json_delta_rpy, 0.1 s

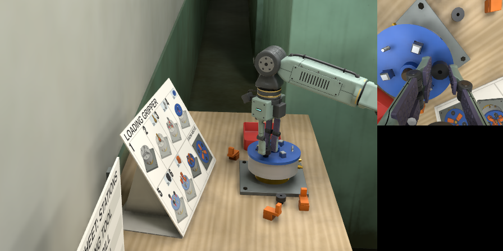R 606 330 991, -1 0 -100, 38 92 0, 26. Base. Camera 291 1678 1656, 34 -85 -40, -93 -38 0

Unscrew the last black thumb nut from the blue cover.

{"arm": {"grip": 0.33}}
